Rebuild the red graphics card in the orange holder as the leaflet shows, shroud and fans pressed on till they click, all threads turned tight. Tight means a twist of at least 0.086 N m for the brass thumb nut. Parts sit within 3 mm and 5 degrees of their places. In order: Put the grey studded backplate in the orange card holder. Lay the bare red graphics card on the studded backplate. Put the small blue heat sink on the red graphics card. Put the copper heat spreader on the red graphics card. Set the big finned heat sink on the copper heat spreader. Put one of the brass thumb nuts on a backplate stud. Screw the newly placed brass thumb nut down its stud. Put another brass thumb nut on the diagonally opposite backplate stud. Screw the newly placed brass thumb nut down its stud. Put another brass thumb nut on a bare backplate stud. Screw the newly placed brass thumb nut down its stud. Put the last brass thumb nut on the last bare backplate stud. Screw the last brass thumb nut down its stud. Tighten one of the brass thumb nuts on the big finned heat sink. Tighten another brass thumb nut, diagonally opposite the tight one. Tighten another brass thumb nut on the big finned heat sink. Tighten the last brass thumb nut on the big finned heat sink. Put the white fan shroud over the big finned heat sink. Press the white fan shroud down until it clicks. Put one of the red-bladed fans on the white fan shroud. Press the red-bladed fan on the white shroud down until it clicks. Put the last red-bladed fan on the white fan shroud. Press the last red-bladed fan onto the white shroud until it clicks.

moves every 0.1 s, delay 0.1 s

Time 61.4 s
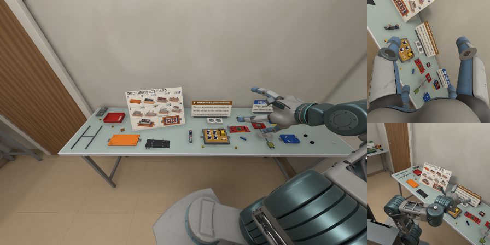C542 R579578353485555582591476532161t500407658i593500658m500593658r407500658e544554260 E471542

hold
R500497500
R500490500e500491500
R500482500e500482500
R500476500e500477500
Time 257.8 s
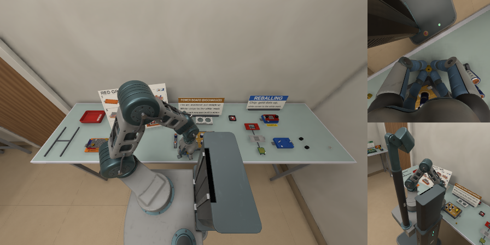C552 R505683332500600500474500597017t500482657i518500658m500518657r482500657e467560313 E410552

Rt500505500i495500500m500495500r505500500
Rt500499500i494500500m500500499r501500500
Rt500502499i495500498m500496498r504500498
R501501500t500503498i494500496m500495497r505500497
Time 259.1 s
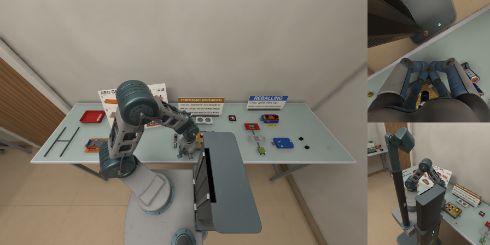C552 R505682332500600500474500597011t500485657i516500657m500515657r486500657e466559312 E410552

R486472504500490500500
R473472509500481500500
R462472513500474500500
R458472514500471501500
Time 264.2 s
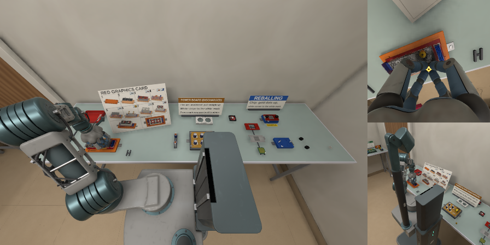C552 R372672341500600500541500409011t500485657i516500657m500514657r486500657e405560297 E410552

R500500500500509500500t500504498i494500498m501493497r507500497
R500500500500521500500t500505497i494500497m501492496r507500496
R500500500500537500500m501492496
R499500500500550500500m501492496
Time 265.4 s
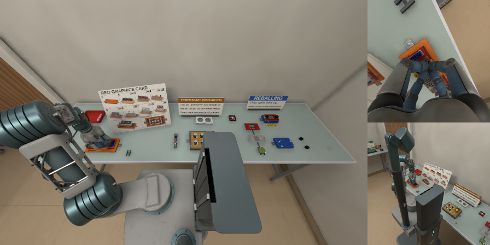C552 R372672342500600500400500491010t500485657i515500657m500514657r486500657e404562296 E410552

R501500501500561501500m501492496e501504497
R501500500500561500500m501492496
R501500500500561500500m502492496
R501500500500561500500m502492496
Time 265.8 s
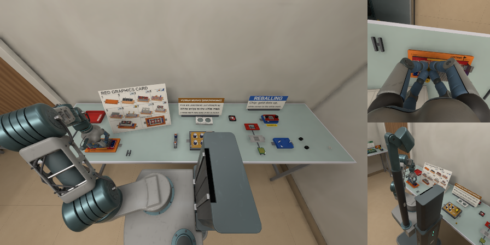C552 R372673342500600500430500571010t500485656i515500657m500514657r486500657e405563295 E410552

R501500500500561500500m502492496
R501500500500561500500m501492496
R501500500500561500500m501492496
R501500500500561501500m501492496
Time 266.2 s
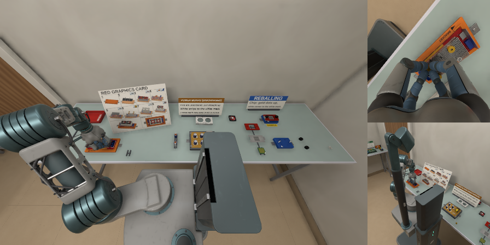C552 R372673342500600500510500600010t500485657i515500657m500513657r486500657e405564294 E410552

R501500499500561501500m501492496
R501500499500561500500m501492496e501504496
R500500499500561500500m501492496
R500500499500561500500m501492496r505500498
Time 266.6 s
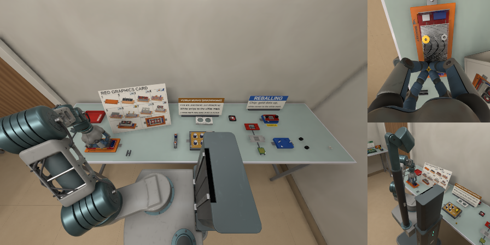C552 R373673341500600500583500556010t500485657i515500657m500513657r486500657e405564294 E410552

R500500500500560500500m501492496
R500500500500560500500m501492496
R500500499500561500500m501493496
R500500500500557500500m501493496
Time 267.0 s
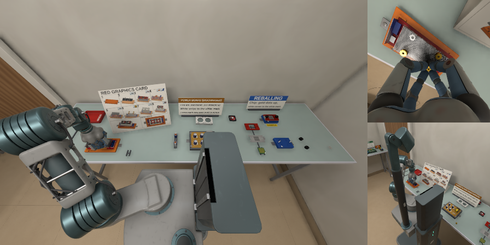C552 R372673341500600500596500472010t500485657i515500657m500513657r486500657e405565293 E410552

R500500500500537500500m501493496
Rm501493496
Rm501493496
R500500500500500500500m501493497
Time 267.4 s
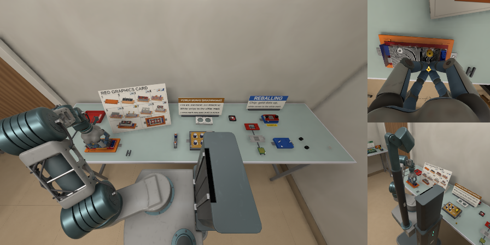C552 R372673341500600500575500434010t500485657i515500657m500513656r486500657e405565293 E410552

Rm501493497
Rm501493497
R500500500500495500500t500503499i497500499m501496498r503500499
R500500501500486500500t500499500i499500500m500500499r499500500
R500499501500471500500t500498500i502500500m500502500r498500500
R500498501500456500500t500498500i502500500r498500500
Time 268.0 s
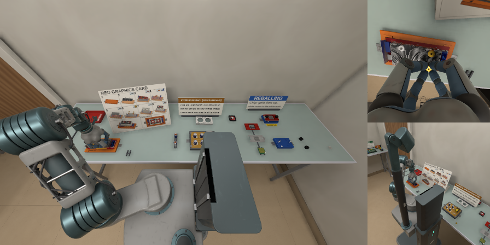C552 R372673341500600500584500445012t500484657i516500657m500515657r485500657e405565293 E410552

R500498500500445500500
R500499500500441500500e500501500
R500500500500439500500i501500500m500501500r498500500
R500500500500439500500t500499500i501500500m500502500
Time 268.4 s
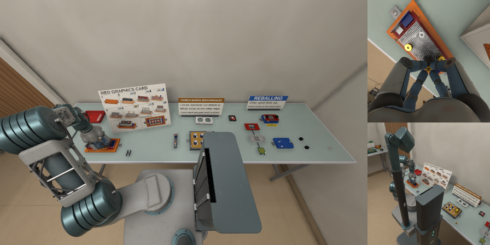C552 R372672341500600500598500520014t500483657i517500657m500516657r483500657e405564293 E410552

R500500500500439500500i501500500m500503500
R500500500500439500500i501500500m500502501
R500499500500439500500t500499501m500502501
R500500500500439500500
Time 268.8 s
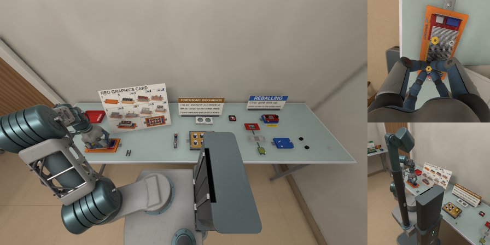C552 R372672341500600500547500588018t500482657i518500657m500518657r482500657e405563294 E410552

R500500500500439500500e500501500
R499500500500439500500
R500500500500440500500
R500500501500440500500
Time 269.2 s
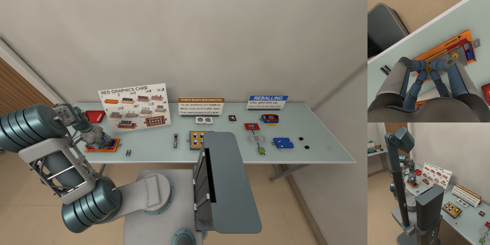C552 R372672341500600500462500592019t500481658i519500657m500519658r482500657e405563294 E410552

R500500501500439500500
R500500499500439500500
R500500499500439500500
R500500500500439500500
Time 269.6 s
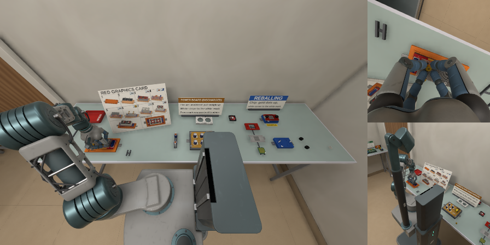C552 R372672341500600500405500530019t500481658i519500657m500519658r482500657e405562295 E410552

R500500500500439500500e500500499
R500500500501439500500
R500500500501439500500
R500500500500439500500
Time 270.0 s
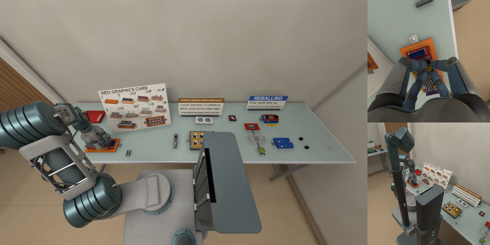C552 R372672341500600500416500445019t500481658i519500657m500519658r482500657e405562296 E410552

R500500501500439500500
R500500500500439500500
R500501499501439500500
R500502500501440500500
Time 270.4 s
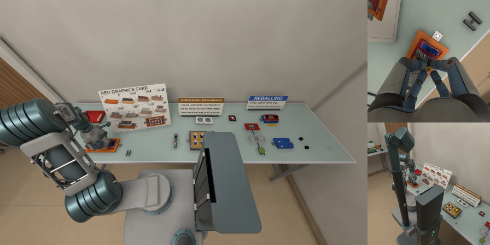C552 R372672341500600500489500401019t500481658i519500657m500519658r482500657e405561297 E410552

R501501500500453500500
R500500500500475500500
hold
hold
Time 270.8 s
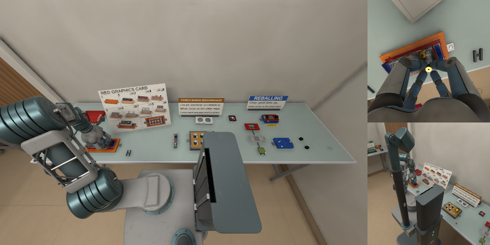C552 R372673341500600500542500409019t500481658i519500657m500519658r482500657e405560298 E410552

hold
R500500500500502500500t500505500i496500500m500496500r504500500
R500500500500503500500t500504498i495500498m500495498r505500498
R500500500500504500500t500504500i496500500m500496500r503500500
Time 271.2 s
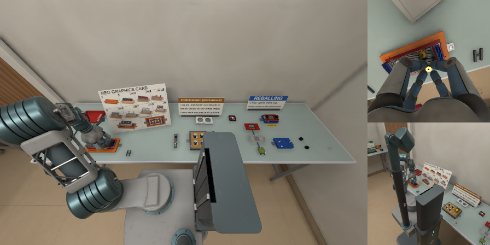C552 R372673341500600500541500409015t500483658i517500657m500517658r483500657e405560298 E410552

R500500500500506500500t500503498i497500498m500496498r503500498
R500500500500519500500t500505498i493500497m500493497r507500497
R500500500500534500500
R500500500500547500500i494500497e500503495
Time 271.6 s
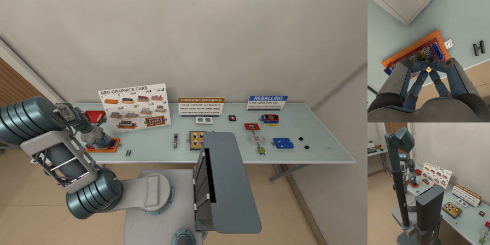C552 R372673341500600500522500402011t500485657i515500657m500515657r485500657e405560297 E410552

R500500500500554500500
R500500500500558500500
R500500500499559500500
R500500500500559500500
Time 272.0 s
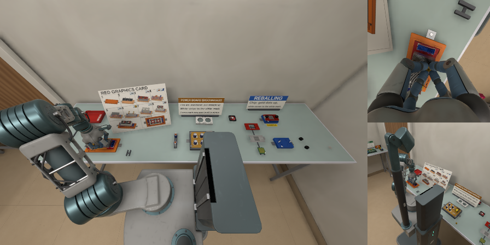C552 R372673341500600500447500415010t500485657i515500656m500515657r486500657e405561296 E410552

R500500500500559500500
R500500500500559500500
R500500501500559500500
R500500500500558500500
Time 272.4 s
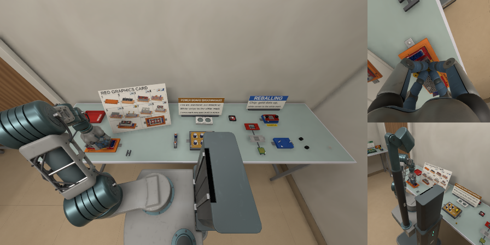C552 R372673341500600500401500484010t500485657i515500656m500515657r486500657e405562296 E410552

R500500500500558500500
R500500500500559500500e500503497
R500500500500559500500
R500500500500559501500
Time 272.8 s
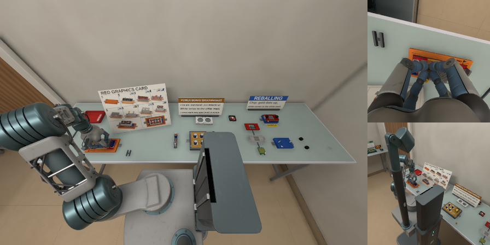C552 R372673341501600500423500563010t500485657i515500656m500514657r486500656e404563295 E410552

R500500500500559501500
R500500500500559500500
R500500500500559500500
R500500500500559500500
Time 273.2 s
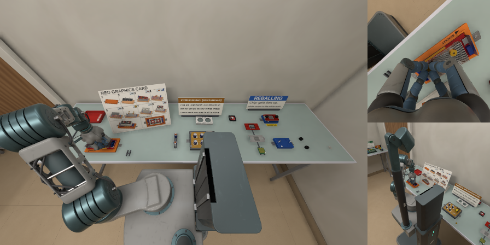C552 R372673341500600500496500600010t500485657i514500656m500514657r486500657e405563294 E410552

R500500500500559501500e501504498
R500500500500559501500
R500500500500558500500
R500500501500558500500
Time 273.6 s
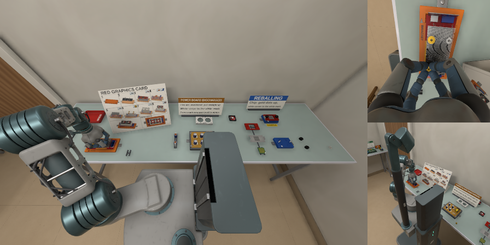C552 R372672341500600500573500569010t500486657i514500656m500514657r486500656e405564294 E410552

R500500500500559500500
R500500500500559500500
R500500500500559500500
R500500500500559500500i496500499m500494497
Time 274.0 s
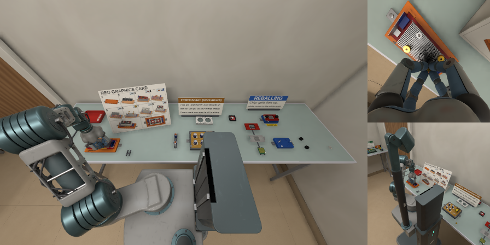C552 R372672341500600500600500491010t500486657i514500656m500514657r486500656e405564294 E410552

R500500500500555500500
R500500500500535500500
R500500500500514500500
hold
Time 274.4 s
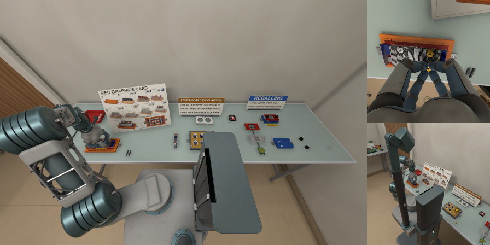C552 R372672341500600500575500434009t500486657i514500657m500514656r486500656e405564293 E410552

hold
R500501500500490500500t500502499i497500498m500496498r503500498
R500500500500478500500t500501499i499500499m500499499r501500499e500502499
R500499500500462500500t500499500i501500500m500501500r499500500
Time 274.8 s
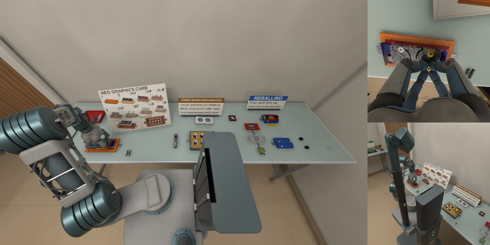C552 R372672341500600500581500441009t500486657i514500657m500514656r486500656e405564294 E410552

R500498500500450500500t500497500i503500500m500503500r497500500
R500499501500443500500
R500500501500440500500r498500500
R500500500500439500500i502500501m500502501r498500501
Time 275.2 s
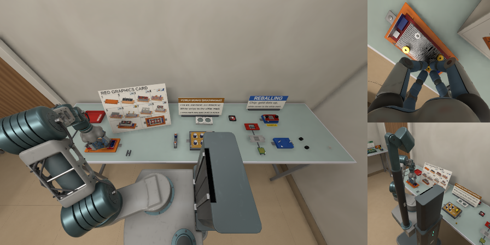C552 R372672342500600500600500509015t500483657i517500657m500516656r483500656e405564293 E410552

R501499500500439500500t500499501
R500499500500439500500m500502501e501499498
R500500500500439500500t500499500i501500500
R500500499500439500500t500499500r499500500
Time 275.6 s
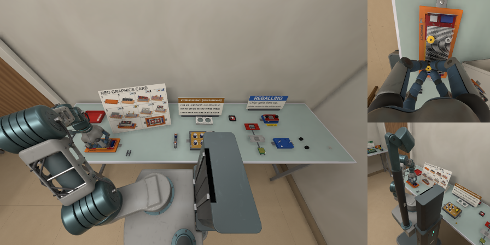C552 R372672341500600500557500583018t500482658i518500657m500518657r482500657e405564294 E410552

R500500500500439500500
R500500500500439500500
R500500500500439500500
R500500501500439500500
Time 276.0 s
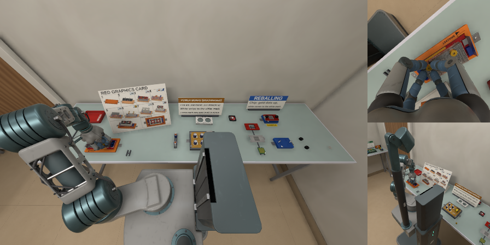C552 R372672341500600500472500596019t500481657i519500657m500519657r481500657e405563294 E410552

R500500500500439500500e500501500
R500500500500439500500
R500500499500439500500
R500500501500439500500
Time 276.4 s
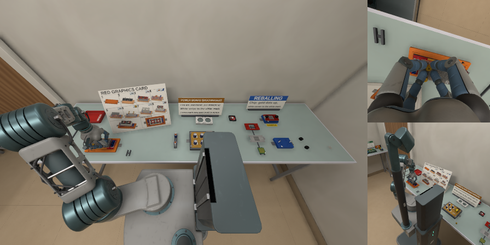C552 R372672342500600500408500540019t500481657i519500657m500519657r481500657e405563295 E410552

R500500500500439499500
R500500499501440500500
R500500499500440500500
R500500500500439500500
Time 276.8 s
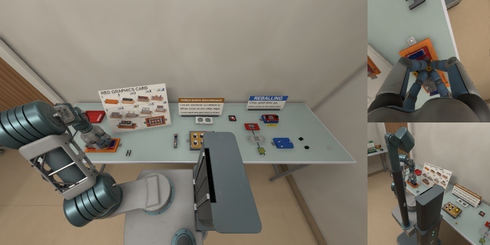C552 R372672341500600500411500455019t500481657i519500657m500519657r481500657e405562296 E410552

R500500501500439500500
R500501500500439500500e500500500
R500501500500439500500
R500501500501439500500
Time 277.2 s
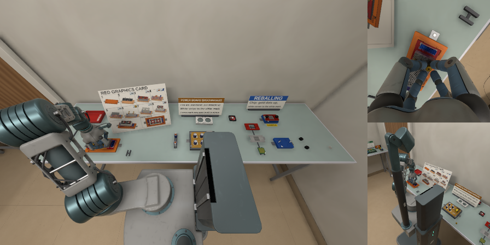C552 R372672341500600500478500403019t500481657i519500657m500519657r481500657e405561296 E410552

R500501501501443500500
R500501500500464500500
R500500499500486500500
hold
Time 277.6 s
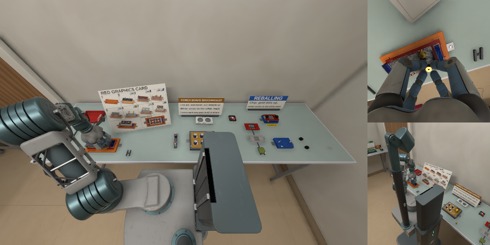C552 R372673341500600500541500409019t500481657i519500657m500519657r481500657e405560297 E410552

hold
hold
R500500501500501500500t500501500i499500500m500498500r501500500
R500500500500502500500t500504498i494500497m500494497r506500497
R500500500500504500500t500501500i499500500m500499500r501500500
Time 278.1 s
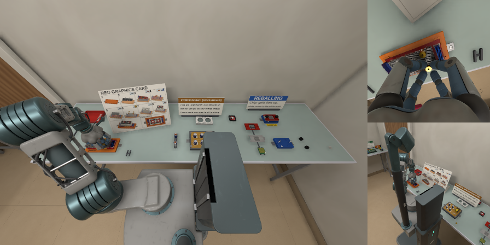C552 R372673341500600500541500409018t500481657i519500657m500518657r481500657e405560297 E410552

R500500500500507500500t500503499i495500498m500495498r504500498
R500500500500519500500t500503499i495500498m500494498r505500498
R500500500500533500500
R500500500500547500500t500503499
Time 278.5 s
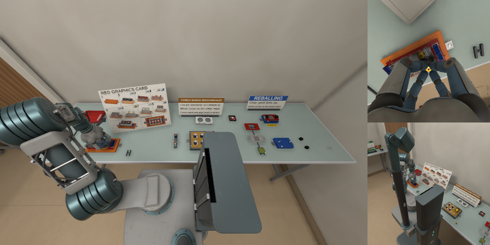C552 R372673341500600500528500404011t500485656i514500656m500514656r485500656e405560297 E410552

R500500500500555500500t500502499m500496498
R500500501500558500500
R500501501500558500500
R500501500500559500500e499505497
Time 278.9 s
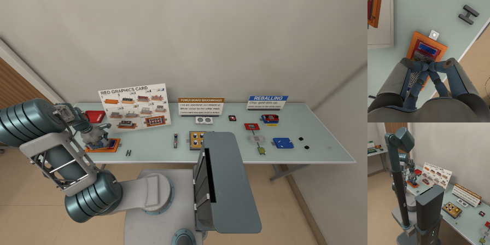C552 R372672341500600500456500410009t500486656i513500655m500513656r486500655e405561297 E410552

R500500500500559500500
R500500500500559500500
R500501500500559500500m500496498
R501501500500559500500
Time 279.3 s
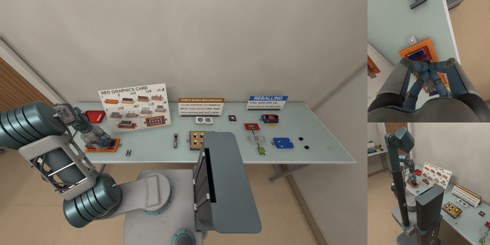C552 R372672341500600500404500473008t500486655i513500655m500513656r487500655e405562295 E410552

R501501500500559500500
R500501500499559500500
R500501500499559501500
R501501500500558500500
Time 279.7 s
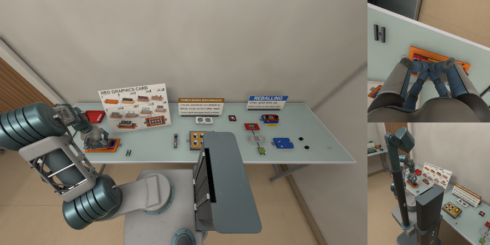C552 R372672341500600500416500555008t500486655i513500655m500513655r487500655e405562295 E410552

R501501500500558500500
R500501500500559500500e500504497
R500501500500559500500
R500501500500559500500
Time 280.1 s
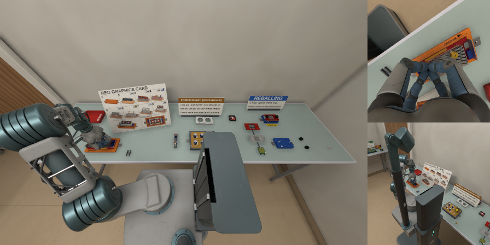C552 R372672341500600500486500599008t500486655i513500655m500512655r487500655e405563294 E410552

R500501500500559500500
R500501500500559500500
R500501500500559500500
R500501500500559500500
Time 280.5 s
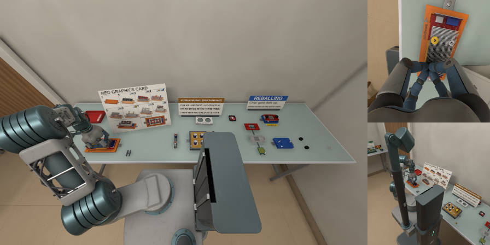C552 R372673342500600500565500576007t500486655i513500655m500512655r487500655e405564294 E410552

R500501500500559500500
R500501500500559500500
R500501500500558500500m501497499e501504497
R500501500500558500500m501497499
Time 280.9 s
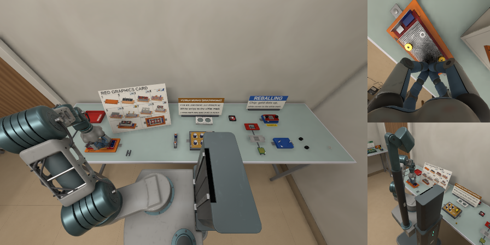C552 R372673342500600500600500501007t500486655i513500655m500512655r487500655e405564294 E410552

R500500500500555500500m501497499
R500501500500536500500m501497499
Rm501497499
Rm501497499
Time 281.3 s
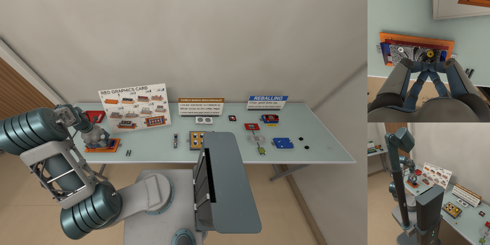C552 R372672341500600500576500435007t500486655i512500655m500512655r487500655e405565293 E410552

Rm501497499
Ri498500499m501497498
R499501500500494500500i499500500m500499499r501500500
R499501500500485500500t500501500i501500500m500501500r499500500
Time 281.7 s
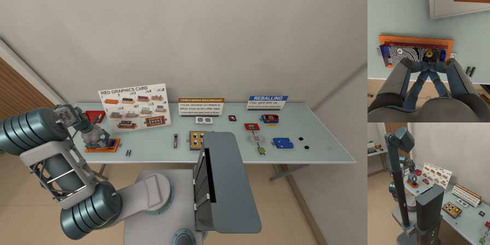C552 R372672341500600500575500434007t500486655i512500655m500512655r487500655e405565293 E410552

R500500500500471500500t500499500
R500499500501455500500
R500498500500444500500
R500499500500440500500
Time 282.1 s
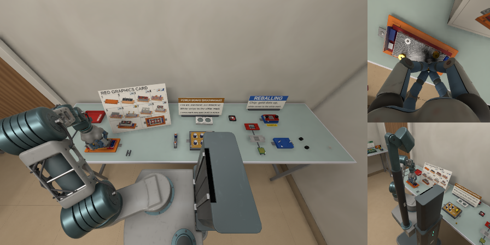C552 R372672341500600500597500477009t500485655i513500655m500513656r486500655e405565293 E410552

R500500500500440500500i501500500m500502500
R500500500500439500500t500498501i503500501m500504501r497500501
R500499500500439500500t500497501i504500502m500504501r496500502e500501500
R500500500500439500500t500497501i504500502m500504501r496500502
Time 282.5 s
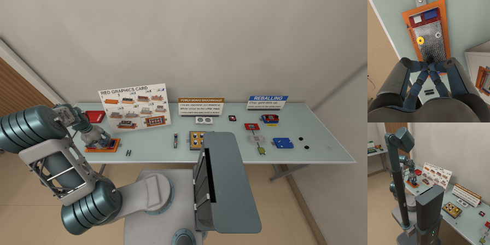C552 R372672341500600500580500560012t500484656i515500655m500516656r485500655e405564294 E410552

R500500500500439500500t500498501i503500502r497500502
R500500500500439500500t500498501i502500501m500502501
R500500500500439500500t500499501
R500500500500439500500
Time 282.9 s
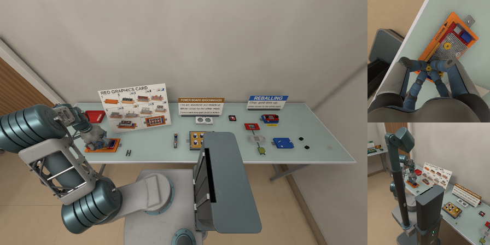C552 R372672341500600500505500600018t500481657i518500657m500519657r482500657e405563294 E410552

R499500500500439500500r499500500
R500500500500440500500
R500500500500440500500e500501500
R500500500500439499500
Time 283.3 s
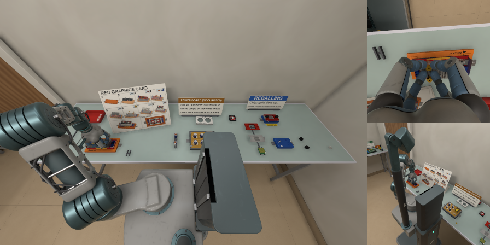C552 R372672341500600500426500568019t500481658i518500657m500519657r481500657e405562295 E410552

R500500500500439499500
R500500500500439500500
R500500500500439500500
R500500500500439500500
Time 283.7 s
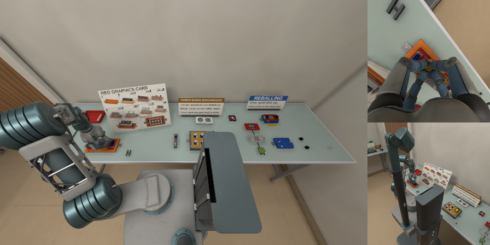C552 R372672341500600500401500486019t500481658i518500657m500519657r481500657e405562295 E410552

R500500500500439500500
R500500501500439500500
R500500500500439500500e500500499
R500501500500439500500
